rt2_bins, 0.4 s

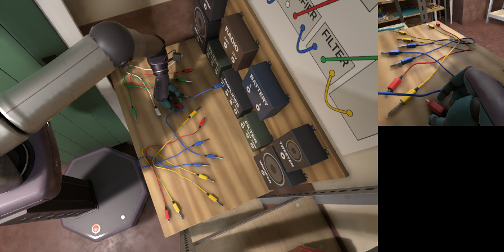R 537 112 17, 44 -47 -77, -72 -69 0, 14, tips 15 26 125, 16 67 125, 6 44 74, -10 40 66, -21 39 59. Base. Camera 404 -233 892, 15 27 -95, 92 -38 4

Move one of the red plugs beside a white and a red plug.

0 128 128 127 128 128 128 217 128 128 128 128 128 128 128 128 128 128 128 128 128 128 128 128 128 128
